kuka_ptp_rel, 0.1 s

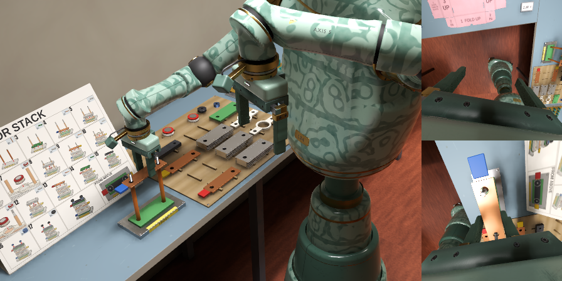R joints 43 28 -40 79 88 -125 51, 498 -259 163, -2 -1 -100, 35 -94 1, 39. L joints 132 47 -110 99 158 -119 89, 427 254 527, 0 0 -100, 0 -100 0, 110. Torso joints 473. Base. Camera 880 987 1068, -36 -76 -54, -88 47 -8

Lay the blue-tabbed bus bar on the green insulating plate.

R: PTP_REL {A1 -0.87, A2 -0.75, A3 -0.14, A4 -2.15, A5 -2.90, A6 3.34, A7 -2.85}
R: GRIP(29.3)
